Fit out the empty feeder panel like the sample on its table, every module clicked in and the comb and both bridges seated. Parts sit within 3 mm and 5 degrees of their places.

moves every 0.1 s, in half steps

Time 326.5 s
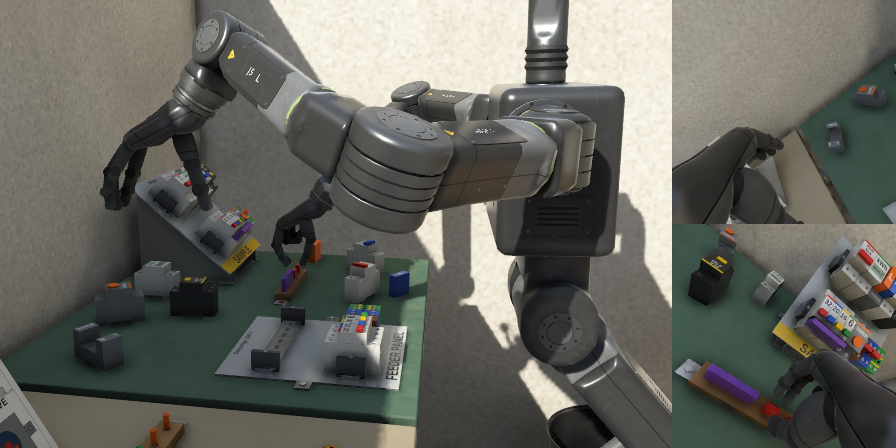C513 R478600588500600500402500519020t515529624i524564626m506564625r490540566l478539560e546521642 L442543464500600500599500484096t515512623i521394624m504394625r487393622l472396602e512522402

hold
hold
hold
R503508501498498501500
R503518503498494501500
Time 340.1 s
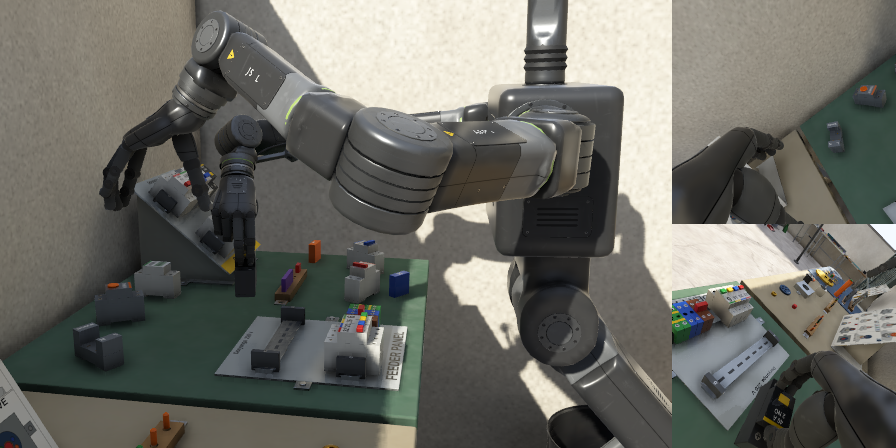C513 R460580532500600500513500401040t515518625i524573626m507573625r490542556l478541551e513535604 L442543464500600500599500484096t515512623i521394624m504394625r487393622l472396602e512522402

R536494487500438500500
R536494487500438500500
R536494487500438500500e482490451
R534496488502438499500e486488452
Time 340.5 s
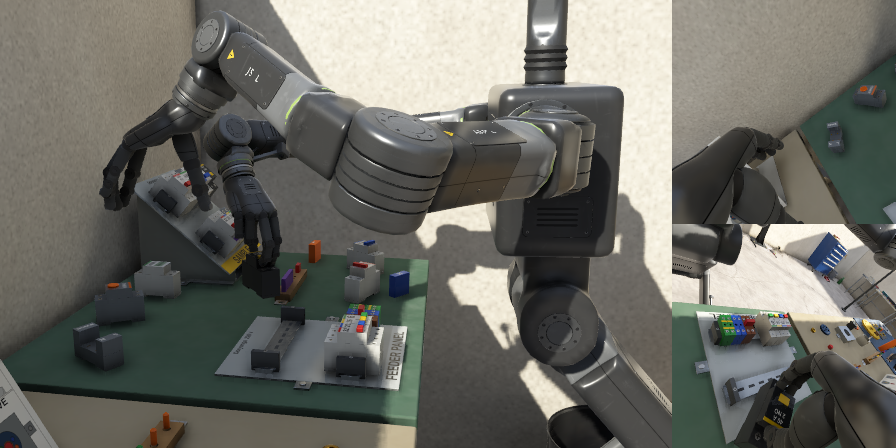C513 R467580529500600500556500417040t515518625i524573626m507573625r490542556l478541551e509535596 L442543464500600500599500484096t515512623i521394624m504394625r487393622l472396602e512522402

R536494487502438499500e485490450
R536496487500438500500e488496451
R536498487500438500500e490496452
R536504487500438500500e494498455
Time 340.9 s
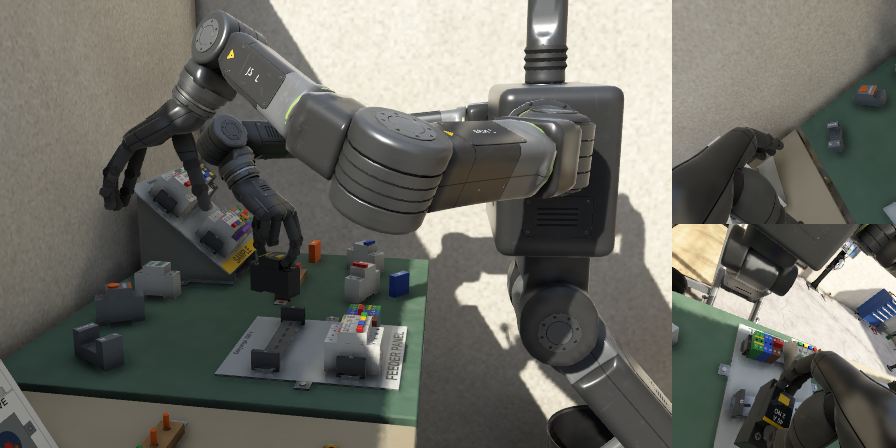C513 R474579526500600500587500450040t515518625i524573626m507573625r490542556l478541551e507534586 L442543464500600500599500484096t515512623i521394624m504394625r487393622l472396602e512522402

R536514487500442500500e490492456
R528528490500454500500e495494467
R520536496500468500500e495502474
R511526500500484500500
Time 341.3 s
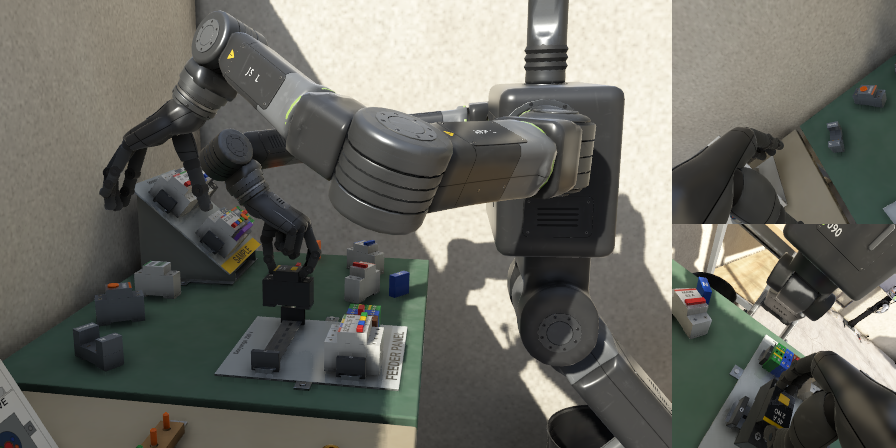C513 R480585523500600500598500482040t515518625i524573626m507573625r490542556l478541551e506534580 L442543464500600500599500484096t515512623i521394624m504394625r487393622l472396602e512522402

R504508500500494500500
hold
hold
hold
R503500501498502496500
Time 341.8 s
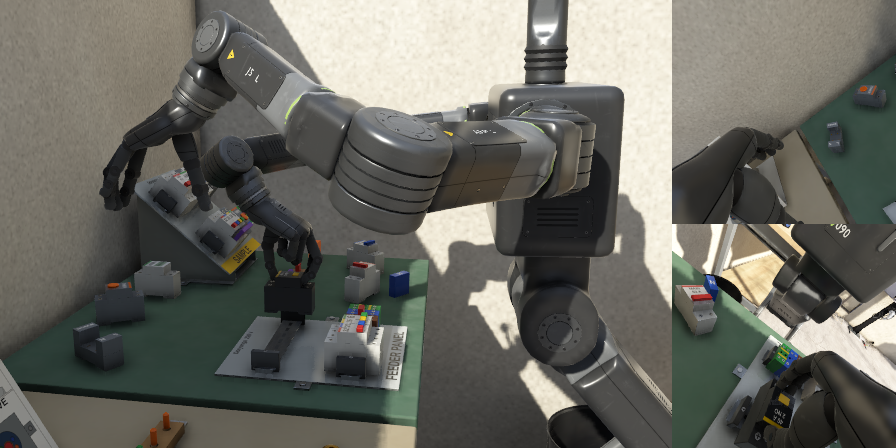C513 R480587523500600500599500485040t515518625i524573626m507573625r490542556l478541551e506534579 L442543464500600500599500484096t515512623i521394624m504394625r487393622l472396602e512522402

R503504501498504494500
R503518501
R503530503
R502530506
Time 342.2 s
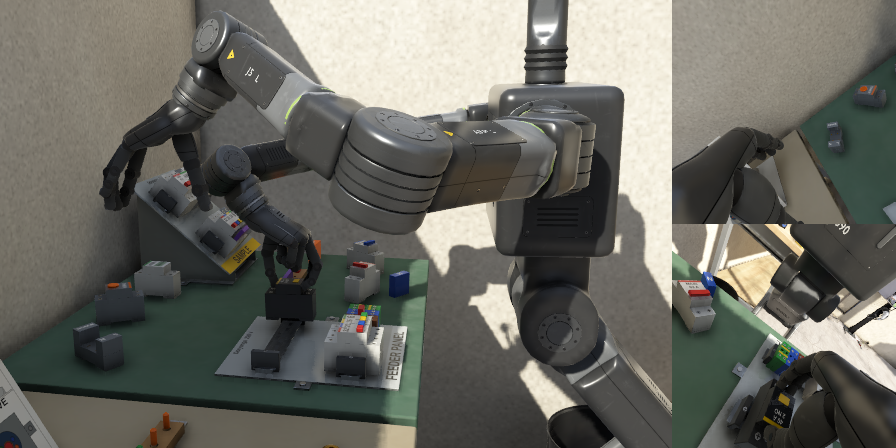C513 R480591523503600499599497483040t515518625i524573626m507573625r490542556l478541551e506537578 L442543464500600500599500484096t515512623i521394624m504394625r487393622l472396602e512522402

R502522506
R504522505
R503526503t503521496m499491497r500501500
R503528501
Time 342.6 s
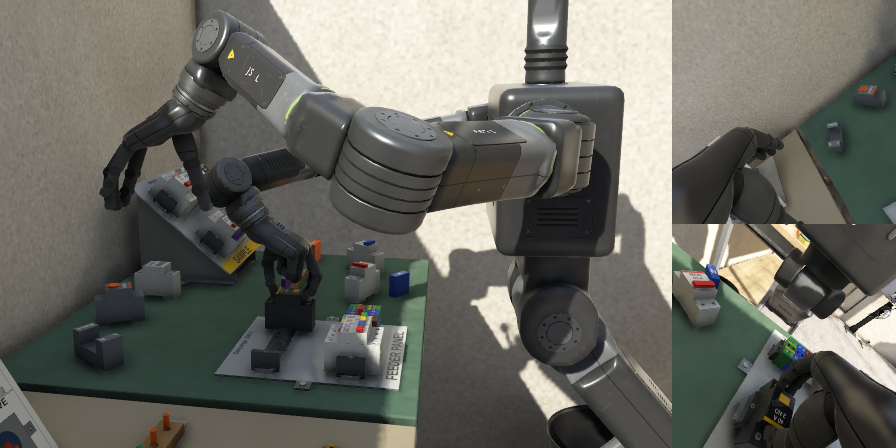C513 R480595524502600499599497483040t516518624i524572625m506573625r490542556l478541551e507539578 L442543464500600500599500484096t515512623i521394624m504394625r487393622l472396602e512522402

R503536501t501521496
R503536503
hold
hold
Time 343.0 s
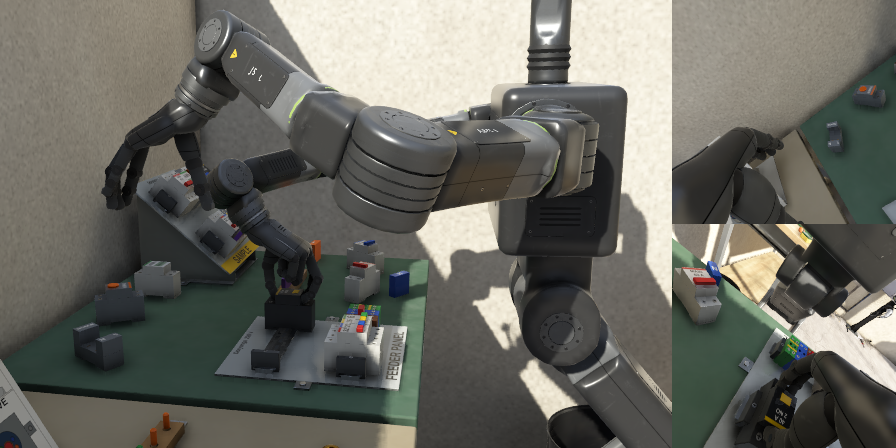C513 R480596524501600499599499483039t516517624i524572625m506572624r490543556l478541551e507540578 L442543464500600500599500484096t515512623i521394624m504394625r487393622l472396602e512522402

R503522501
R503512503e500502500
R503500503499502498500e499494503
R503490501
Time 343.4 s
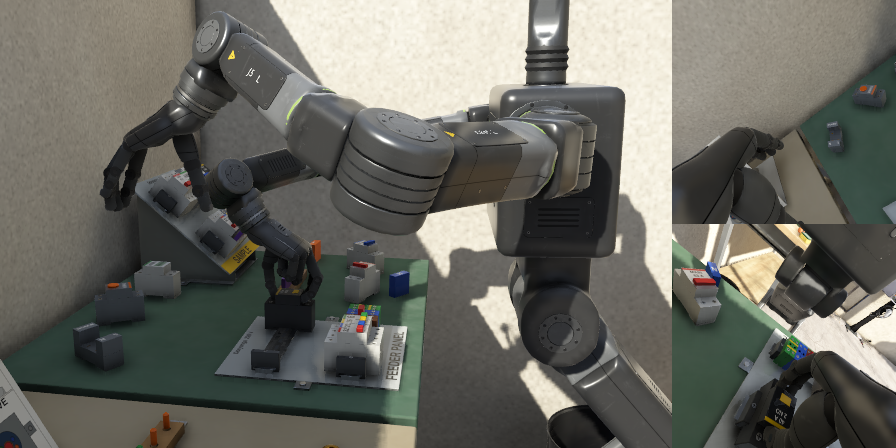C513 R480596524502600499599498483040t515517624i524572625m506572624r490543556l478541551e507539578 L442543464500600500599500484096t515512623i521394624m504394625r487393622l472396602e512522402

R503490501500500500500
hold
hold
hold
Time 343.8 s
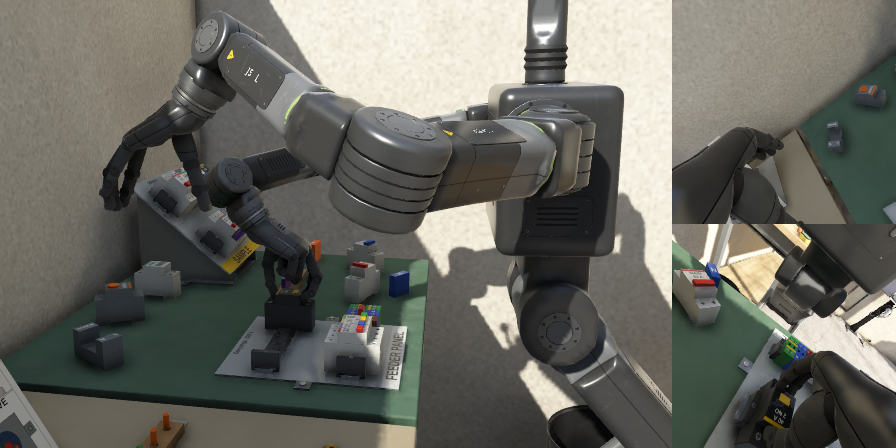C513 R480595524502600499599498483040t515518625i524572626m506573625r490543556l478541551e507539579 L442543464500600500599500484096t515512623i521394624m504394625r487393622l472396602e512522402

hold
R504496500t501511498i499494499m500495499
R504500500t500501500i500501500m500499500
Rt500499500m500501500
Rt500499500i500502500m500502500
Rt500499500i500502500m500503500
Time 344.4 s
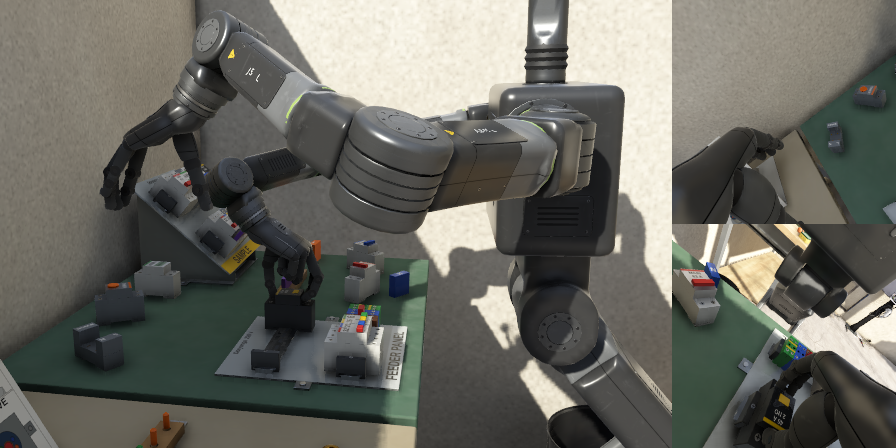C513 R480595523502600499599498483045t516515625i524574626m506574625r490543556l478541551e507539579 L442543464500600500599500484096t515512623i521394624m504394625r487393622l472396602e512522402

R502496504t500498500i500503500m500503500
R502472504t499496500i500506500m500505500r500498503l500499501
R502444510t499498499r500497504l500498505
R503440538r500498506
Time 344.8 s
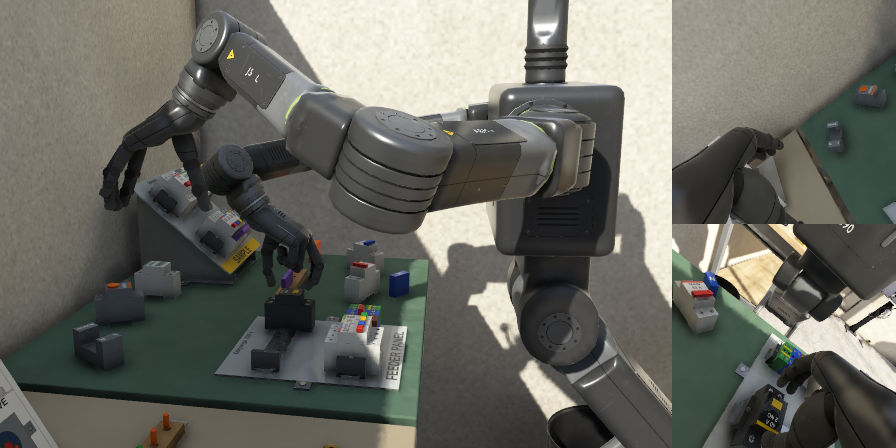C513 R480588525501600499599498483053t515512624i524580626m506579625r490541560l478540554e506536580 L442543464500600500599500484096t515512623i521394624m504394625r487393622l472396602e512522402

R502452571t500501500r500499505l500499503e504462561
R501478604500502500500r500500504l501500502e514464585
R500498624e525480594
R501512630500502500500t500501500r500500502l501500502e529496590
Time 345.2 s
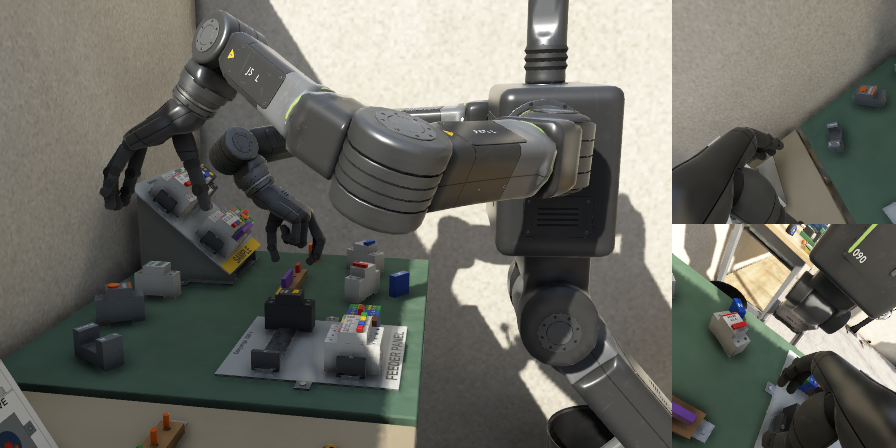C513 R480585547501600499598499482052t515513625i524580626m506580625r490540564l479539557e509530596 L442543464500600500599500484096t515512623i521394624m504394625r487393622l472396602e512522402

R502516627r500500502l500500502e532490580
R501516626503502501500e533484573
R502514627l500500501e535488568
R502516627e537498561
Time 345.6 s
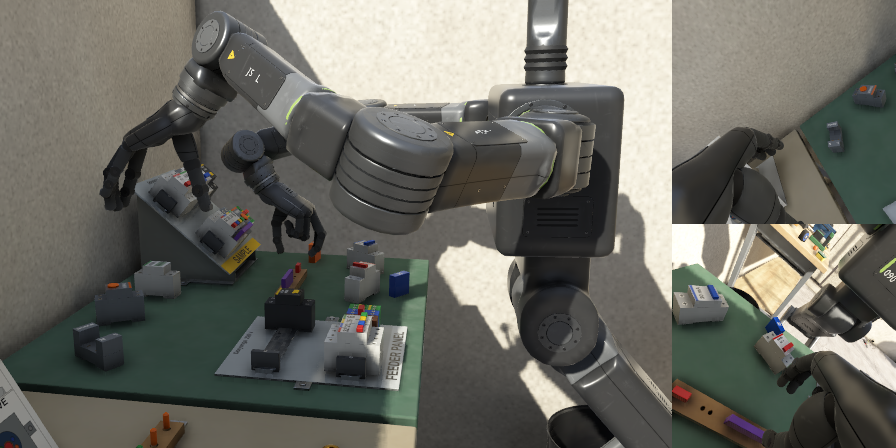C513 R480588573500600500598500481052t515513624i524580626m506580625r490540566l479539559e516528613 L442543464500600500599500484096t515512623i521394624m504394625r487393622l472396602e512522402

R502516627e533502551
R501522615500502500500e528506540
R500526593
R501538558
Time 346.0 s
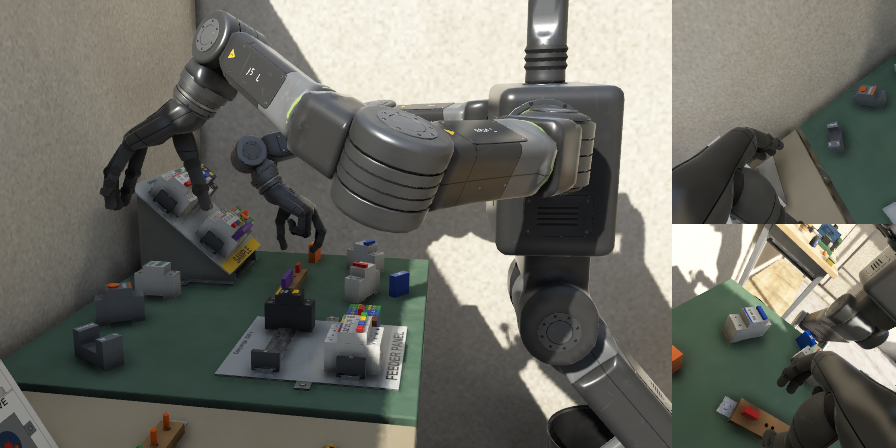C513 R480594595500600499598499480052t515513624i524580626m506580625r490540566l479539559e523529622 L442543464500600500599500484096t515512623i521394624m504394625r487393622l472396602e512522402

R502544530503500501500
R502530510
hold
hold
hold
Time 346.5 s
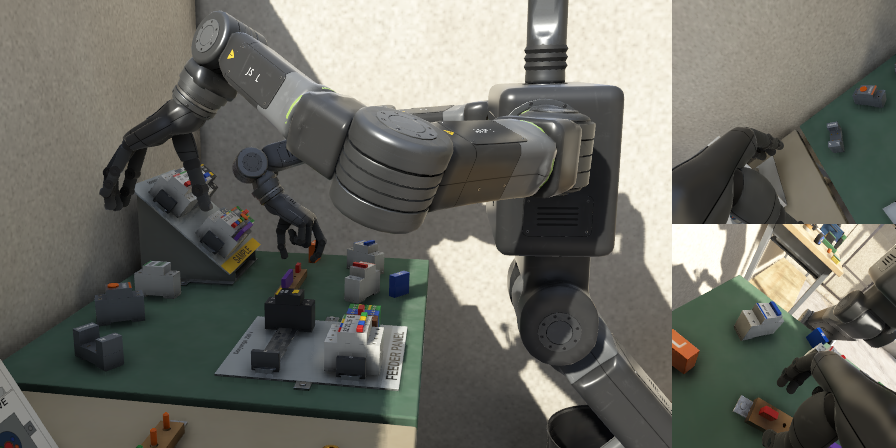C513 R480599598500600500598500480052t515513624i524580626m506580625r490540566l479539559e524532623 L442543464500600500599500484096t515512623i521394624m504394625r487393622l472396602e512522402

hold
R500510500t500503500i500497500m500498500
R497520499498498501500t500508500i500491500m500492500
R499524498t500512500i500488500m500489500
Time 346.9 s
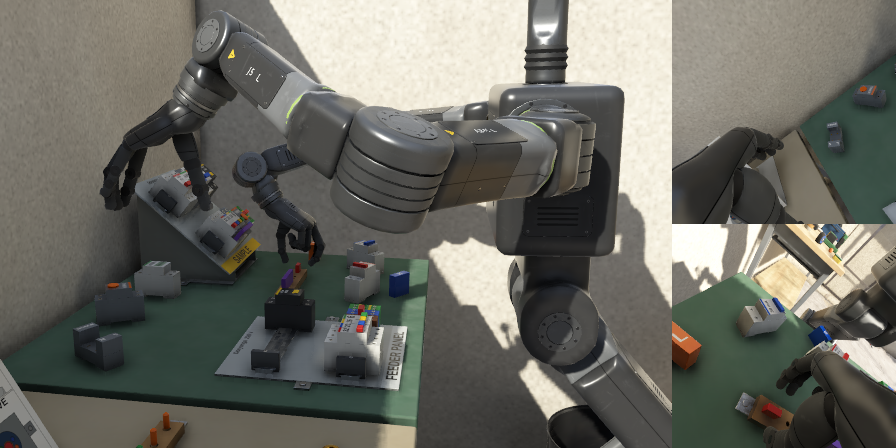C513 R479602598500600500598500481041t515518624i524574626m506575625r490540566l479539559e523534622 L442543464500600500599500484096t515512623i521394624m504394625r487393622l472396602e512522402

R500520500t500511500i500487500m500489501
Rt500509500i500494500m500496500
R503502501t500503500i500496500m500495500
Rt500500499m500498500
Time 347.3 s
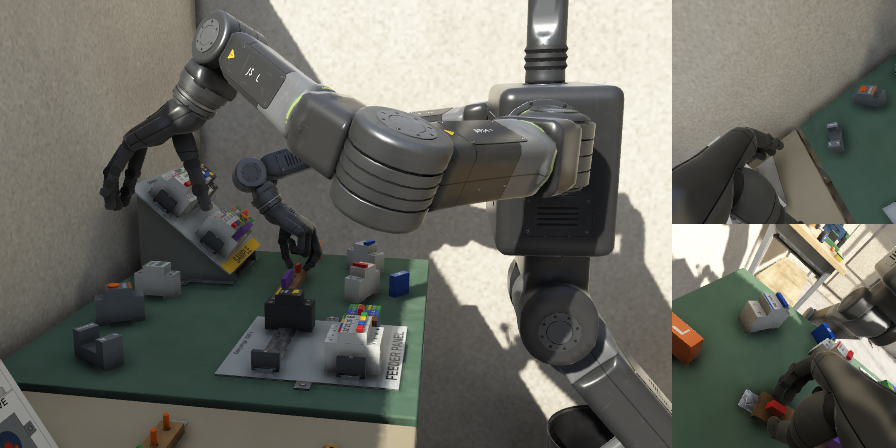C513 R479605597500600500598500481023t515528625i524565626m506566625r490540566l479539559e523535621 L442543464500600500599500484096t515512623i521394624m504394625r487393622l472396602e512522402

Rt500505499i499496499m500495499r500500499
Rt500502500i500499500m500499500r499500500
R503500501t500503501i500495500m500495500r499500500
R501502502502500499500t500503500i500495500r500500501
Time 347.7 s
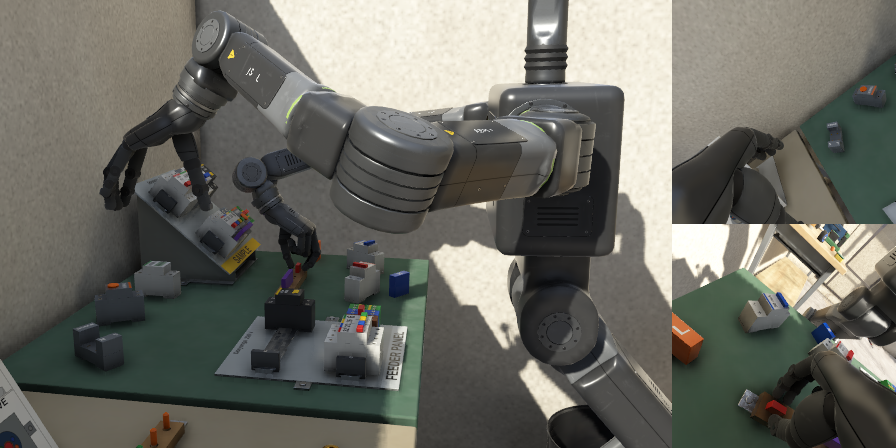C513 R479605598500600500598500481016t515530625i524561626m506562625r489540566l479539559e523535621 L442543464500600500599500484096t515512623i521394624m504394625r487393622l472396602e512522402

R501502502t500504500i500494500m500495500
Rt500505500i500494500m500495500
Ri500494500m500495500
Rt500504500i500494500m500495500
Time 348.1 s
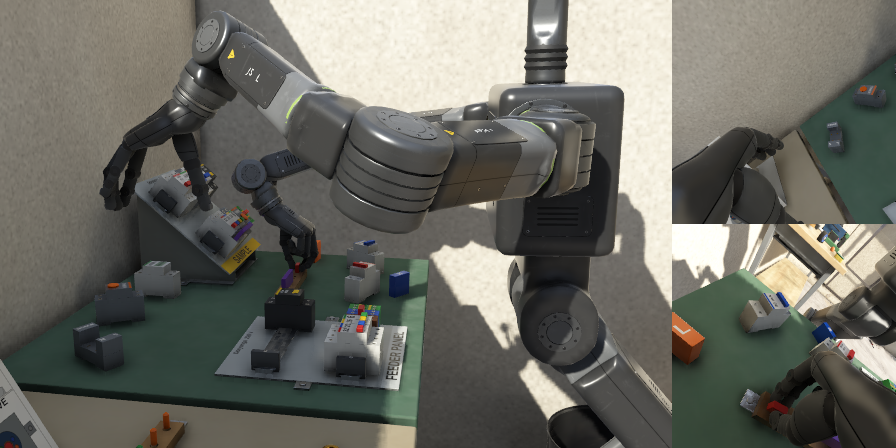C513 R479605598500600500598500481007t515534625i524555626m506557626r490540566l479539559e523536621 L442543464500600500599500484096t515512623i521394624m504394625r487393622l472396602e512522402

Rt500503499i499497499m500499499
Rt500508497i498496498m500497498r500500498l500500499
Rt501514495i498494497m500495497r500500497l501500497
Rt502515495i498492497m500494497r500500497
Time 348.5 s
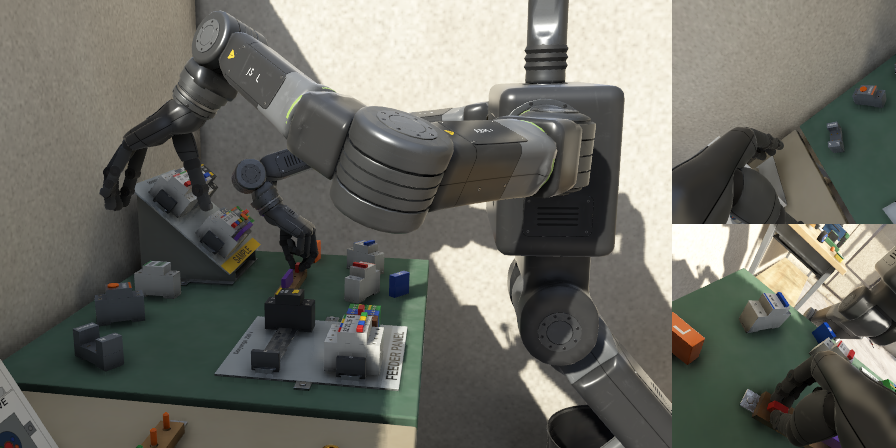C513 R479605598500600500598500481005t515536624i524555626m507556625r490540564l479539557e523536621 L442543464500600500599500484096t515512623i521394624m504394625r487393622l472396602e512522402

Rm499493497r500500497l501501497
Ri498491497r500500497
R503484501r500500497l500500498
R502456499r500500497l500500498e501474506
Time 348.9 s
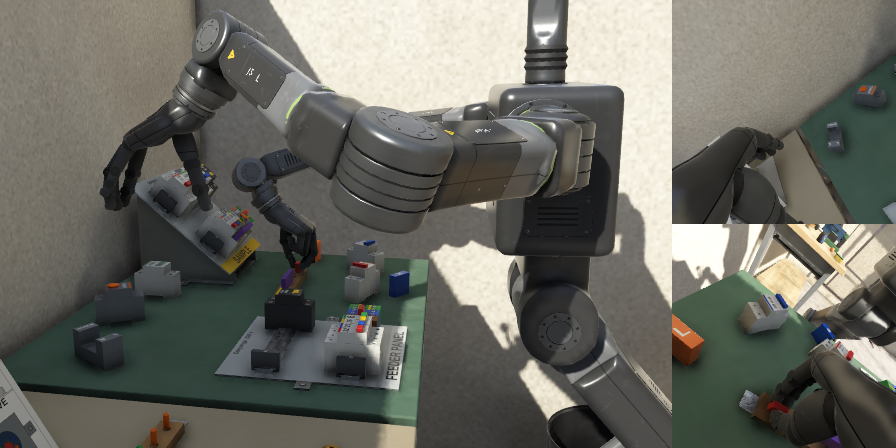C513 R479603598500600500598500481004t515536624i524554626m506556625r490540561l479540554e523535621 L442543464500600500599500484096t515512623i521394624m504394625r487393622l472396602e512522402

R508438483
R519436457m500494497r500501497l500501498
R532450428
R541468402e495488493
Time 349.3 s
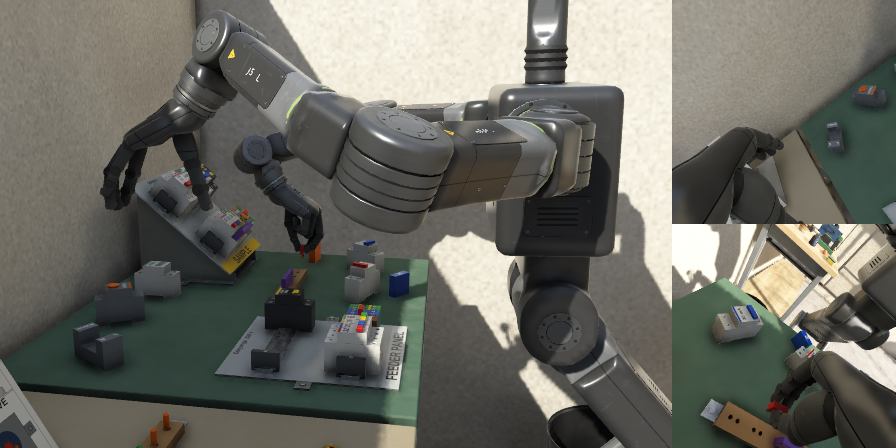C513 R484592587500600501598500481004t515536624i524554626m506556625r490541558l479541552e524529623 L442543464500600500599500484096t515512623i521394624m504394625r487393622l472396602e512522402

R546482389t501514495r500501498l500501499e487494484
R547486385e481498476
R548488384e479502470
R548484382r499502499l500500499e475500463
